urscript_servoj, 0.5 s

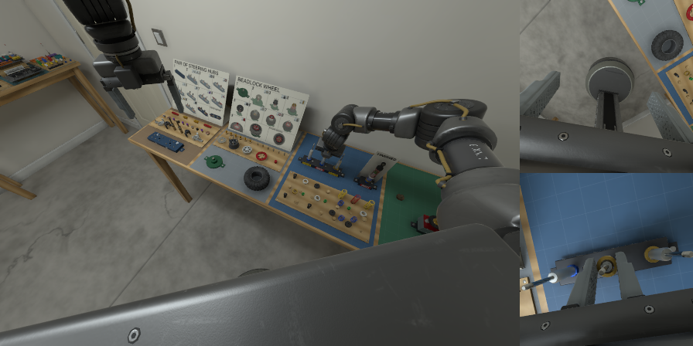R joints 79 45 -106 83 -59 -30 -14, 605 -439 95, 34 -28 -90, -64 -77 0, 25. L joints 130 16 -117 88 -77 38 157, 549 169 460, 0 0 -100, 0 -100 0, 110. Torso joints 904. Base. Camera 121 -14 723, 57 -11 -81, -20 -98 0
servoj([1.3752, 0.7775, -1.8501, 1.4478, -1.0359, -0.5321, -0.2426]) # right
rq_move(198) # right
servoj([2.2614, 0.2747, -2.0433, 1.5284, -1.3519, 0.6715, 2.7382]) # left
rq_move(0) # left
set_torso([0.904])
set_base([0.000, 0.000, 0.0000])

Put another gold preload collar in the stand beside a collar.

servoj([1.2738, 0.7377, -1.8679, 1.3403, -0.8955, -0.5387, -0.3204]) # right
rq_move(221) # right
servoj([2.2619, 0.2753, -2.0430, 1.5292, -1.3520, 0.6715, 2.7384]) # left
set_base([0.000, 0.000, -0.0001])
